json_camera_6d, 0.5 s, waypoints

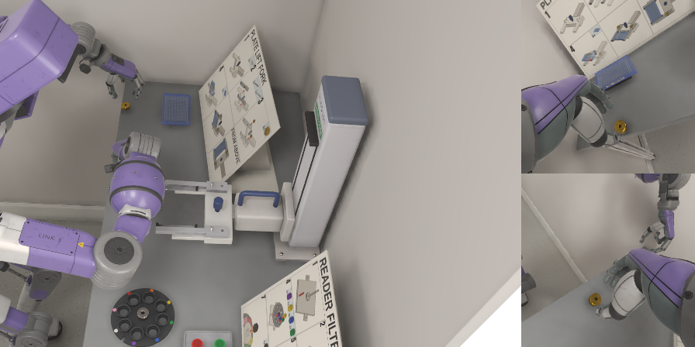R -359 -1 1479, -13 64 76, -48 -71 52, 42, tips 15 18 124, 24 75 125, 6 75 125, -10 40 66. L -405 -237 1672, -13 64 76, -96 10 -26, 43, tips 15 -18 124, 24 -76 126, 6 -75 126, -10 -40 66. Base. Camera 2026, 14 -64 -76
{"right": {"position": [-0.359, -0.001, 1.479], "rotation": [-0.868, 0.291, -0.402, -0.477, -0.710, 0.518], "gripper": 0.042, "thumb": [0.015, 0.018, 0.124], "index": [0.024, 0.075, 0.125], "middle": [0.006, 0.075, 0.125], "ring": [-0.010, 0.040, 0.066]}, "left": {"position": [-0.405, -0.237, 1.672], "rotation": [0.241, 0.760, -0.603, -0.961, 0.101, -0.256], "gripper": 0.043, "thumb": [0.015, -0.018, 0.124], "index": [0.024, -0.076, 0.126], "middle": [0.006, -0.075, 0.126], "ring": [-0.010, -0.040, 0.066]}, "base": [0.000, 0.000, 0.000]}

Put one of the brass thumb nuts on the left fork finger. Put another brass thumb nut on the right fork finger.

{"right": {"position": [-0.366, 0.022, 1.508], "rotation": [-0.864, 0.297, -0.407, -0.485, -0.707, 0.515], "gripper": 0.028, "thumb": [0.015, 0.026, 0.124], "index": [0.024, 0.067, 0.125], "middle": [0.006, 0.067, 0.125], "ring": [-0.010, 0.040, 0.066]}, "left": {"position": [-0.409, -0.213, 1.700], "rotation": [0.249, 0.759, -0.601, -0.959, 0.108, -0.261], "gripper": 0.025, "thumb": [0.015, -0.027, 0.125], "index": [0.024, -0.064, 0.126], "middle": [0.006, -0.067, 0.126], "ring": [-0.010, -0.040, 0.066]}, "base": [0.000, 0.000, 0.000]}
